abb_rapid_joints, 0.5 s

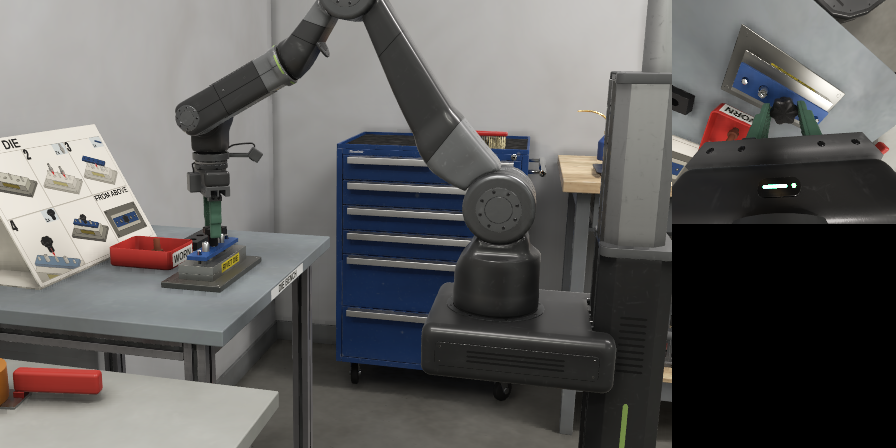R joints -1 43 76 0 61 144, 612 -59 92, 0 0 -100, -59 81 0, 37. Torso joints 464. Base. Camera 9 1271 428, 25 -94 -22, -97 -26 0
MoveAbsJ [-0.6,43.0,75.6,0.3,61.1,144.1], vmax, fine, tool0;
g_MoveTo 37.5;
Set_torso [464.4];
Set_base [0.0,0.0,0.0];

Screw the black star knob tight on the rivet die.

MoveAbsJ [-0.6,43.1,75.5,0.3,61.3,134.9], vmax, fine, tool0;
g_MoveTo 46.4;
Set_base [0.1,0.0,0.0];
